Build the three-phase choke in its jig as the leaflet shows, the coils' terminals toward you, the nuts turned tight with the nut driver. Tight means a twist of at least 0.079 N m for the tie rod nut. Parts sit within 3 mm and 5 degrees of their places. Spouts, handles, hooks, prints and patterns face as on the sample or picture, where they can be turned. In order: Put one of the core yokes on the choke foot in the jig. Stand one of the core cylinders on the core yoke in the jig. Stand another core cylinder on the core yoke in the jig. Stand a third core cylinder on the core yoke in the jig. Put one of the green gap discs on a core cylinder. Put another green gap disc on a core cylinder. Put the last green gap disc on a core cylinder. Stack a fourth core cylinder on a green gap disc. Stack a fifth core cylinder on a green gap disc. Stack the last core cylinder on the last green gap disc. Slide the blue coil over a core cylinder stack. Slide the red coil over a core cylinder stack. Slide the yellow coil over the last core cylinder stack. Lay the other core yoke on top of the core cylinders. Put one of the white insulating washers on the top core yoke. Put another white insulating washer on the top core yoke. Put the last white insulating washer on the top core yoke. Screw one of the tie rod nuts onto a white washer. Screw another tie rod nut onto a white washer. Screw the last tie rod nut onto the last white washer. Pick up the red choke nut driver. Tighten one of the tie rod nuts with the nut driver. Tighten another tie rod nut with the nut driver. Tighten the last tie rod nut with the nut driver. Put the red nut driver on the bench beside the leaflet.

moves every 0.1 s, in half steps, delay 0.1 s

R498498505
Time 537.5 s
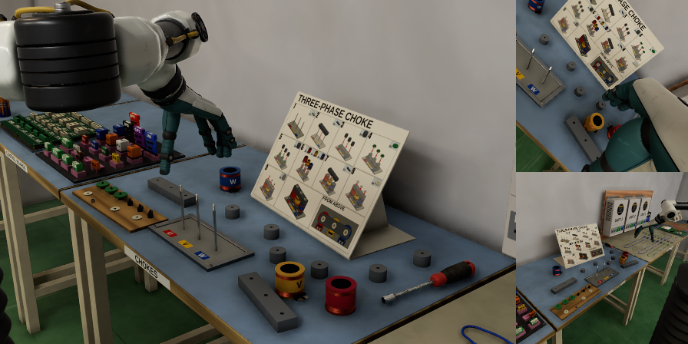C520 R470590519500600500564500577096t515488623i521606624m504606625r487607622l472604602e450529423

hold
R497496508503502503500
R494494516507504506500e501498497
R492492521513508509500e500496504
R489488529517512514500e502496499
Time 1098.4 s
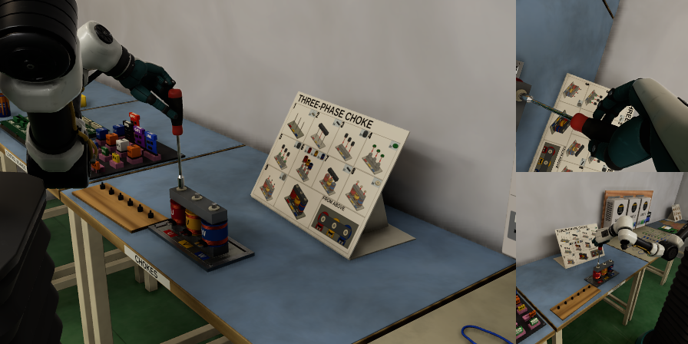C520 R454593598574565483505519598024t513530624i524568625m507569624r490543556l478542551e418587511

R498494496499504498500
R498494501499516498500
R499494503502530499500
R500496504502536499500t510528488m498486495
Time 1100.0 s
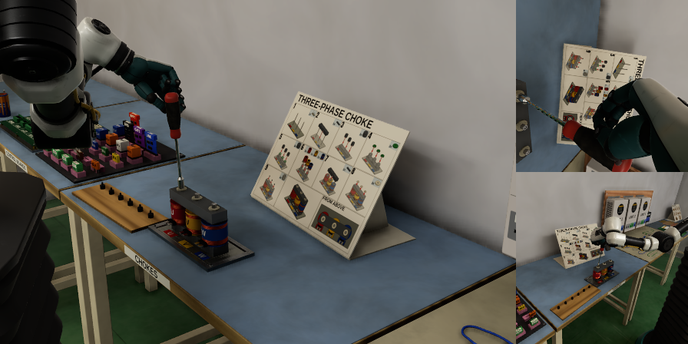C520 R454593599560566455546517587000t520554616i522562623m505554620r490543556l478542551e418574522

Rt498505499m500497500
R498498496t498506498i499491498m500497500
Rt498507497i499491497m500496499
R498496496t498505498i499491498m500497500r500500499l500500499
Rt497498502i499495499m500501502r500501498l500501498
Rt497492504i500498500m501504503
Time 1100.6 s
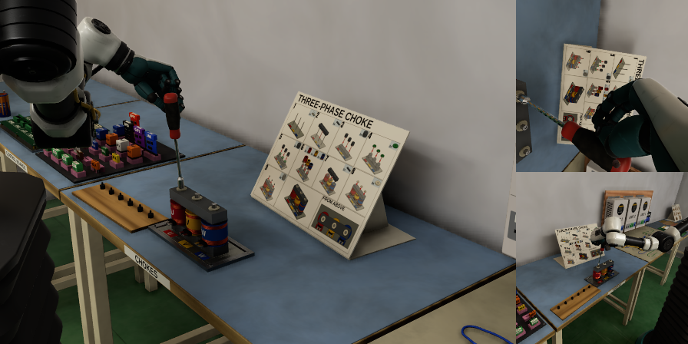C520 R454593599560566455546518587000t519554618i523562625m505551621r490544555l478542550e418573523

Rt497486504i500502500m501508503r500499501l500499501
Rt496473505i501511501m501518503r500499504l501498505
Rt497466505i501517501m500522502r500497510l501497506
Rt497464505i501515501m500519501l501498508
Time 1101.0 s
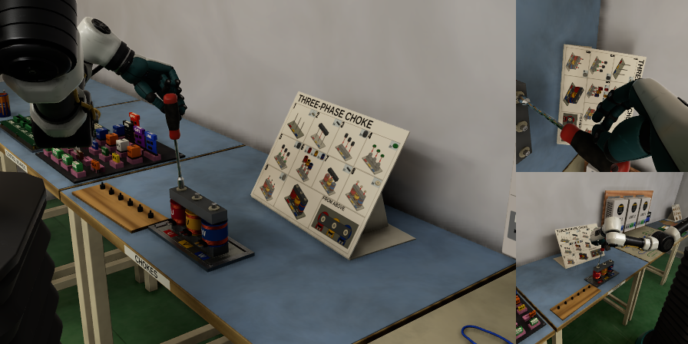C520 R454593599560566455546517587013t518542620i524572626m507569625r490542559l478540554e418573523

Rt496463504i500507500
Rt496464502r500500502
Rt495465501r500500502
Rt493466500l500500501
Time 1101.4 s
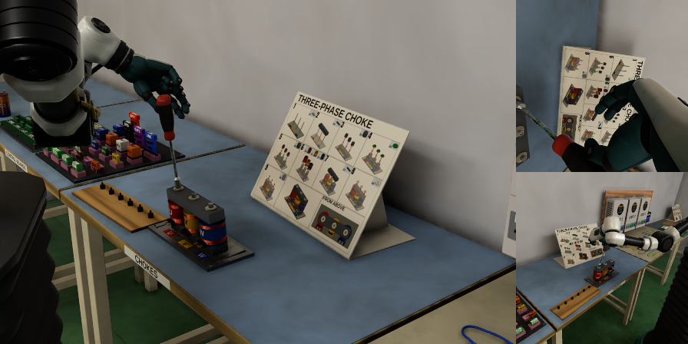C520 R453592600560566455546517587040t520524623i524579626m506579625r490541565l479539559e417573523

Rt492468499
Rt491470498
Rt490472497
hold
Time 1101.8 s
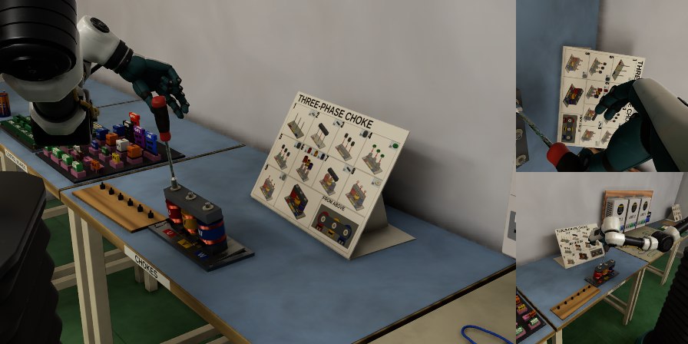C520 R453593600560566455546517587050t520514624i524579626m506579625r490541566l478539560e417573523

Rt489478497
Rt488481497
Rt487484497
Rt487487497
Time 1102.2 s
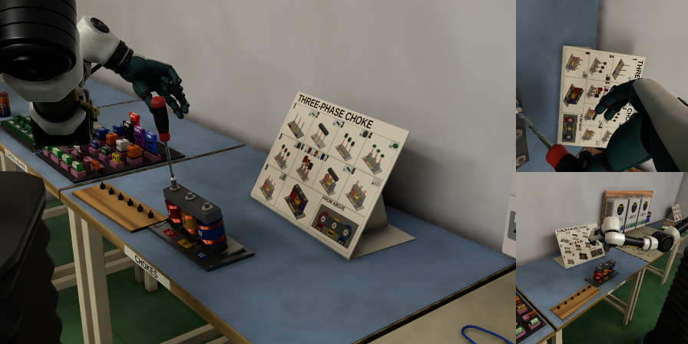C520 R453593600560566455547517587051t519513624i524579626m506579625r490541566l478539560e417573523

Rt487489498
Rt488489498
Rt488487498
hold
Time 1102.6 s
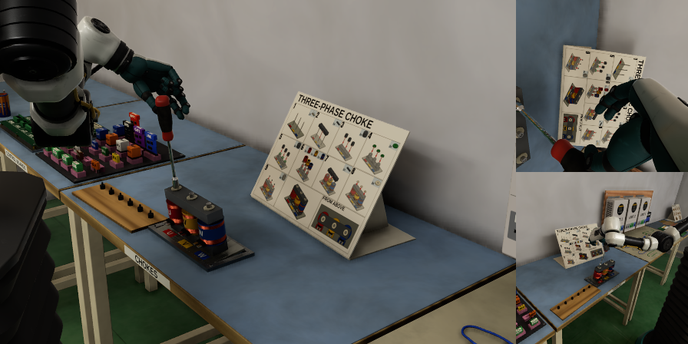C520 R454593600560566455547517587043t516521621i524579626m506579625r490541566l478539560e417573523

hold
hold
R506494493
R507494497
R510494498t491483500
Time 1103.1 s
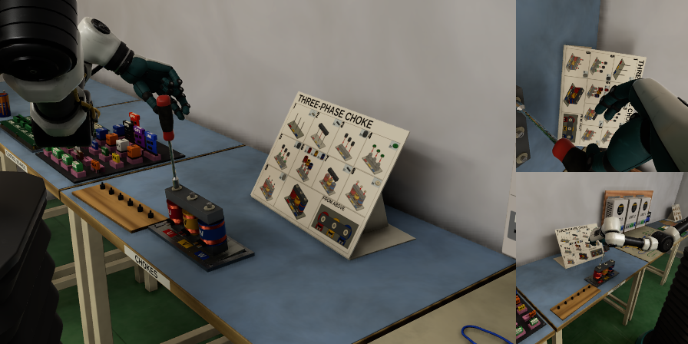C520 R454593600560566455546517587042t514522620i524579626m506579625r490541566l478539560e418572523

R510496498
R510496498t495482501
R508496499t496482501
R508498499t497482501
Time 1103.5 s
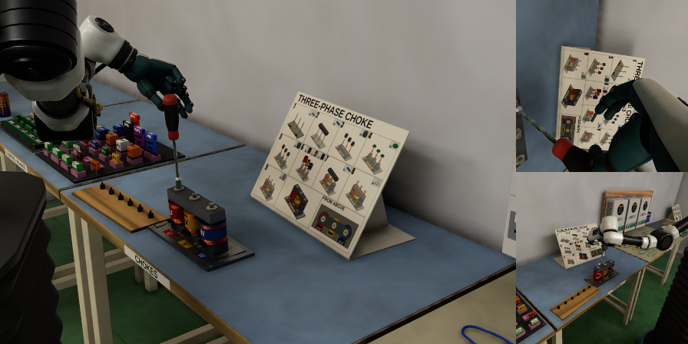C520 R455593602560566455546517587041t512523620i524579626m506579625r490541566l478539560e418571525

R508498499t498482501
R508496499t499482501
R508496499t500482501
R506498499t500482501
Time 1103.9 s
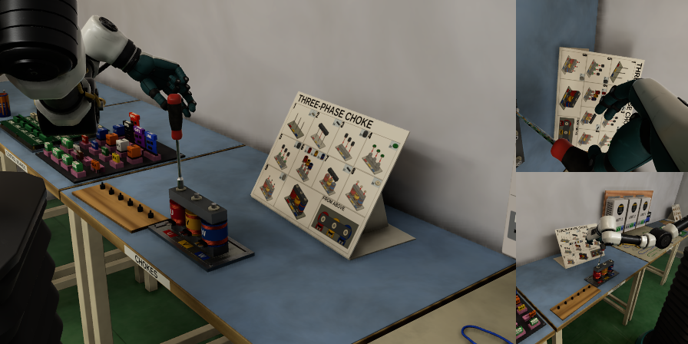C520 R457593604560566455546518587042t513522620i524579626m506579625r490541566l478539560e419569526

R507498501
R507498501t500485501
R507498501
R504498498
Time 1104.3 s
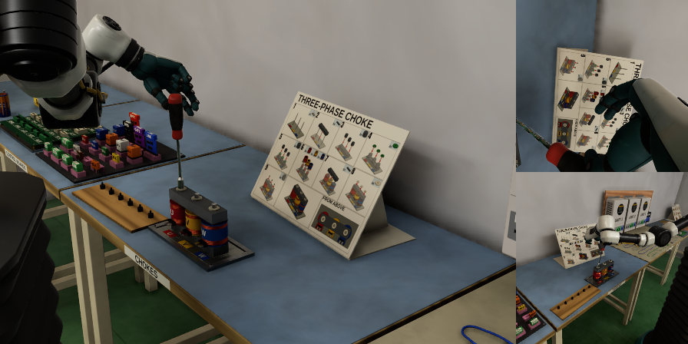C520 R459593606560566455546518587050t515514621i524579626m506579625r490541566l478539560e420566528

hold
Rt499492500
hold
Rt499493500
hold
Rt499494500
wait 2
Rt499495501
hold
Rt499496501
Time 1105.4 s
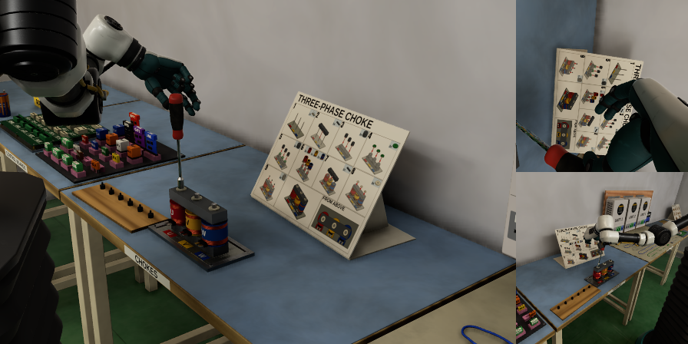C520 R459593606560566455546518587050t515514622i524579626m506579625r490541566l478539560e420565528

R494498501t500496500
R486498504t500496500
R481496502502498499500
R480496494504496498500t500499501
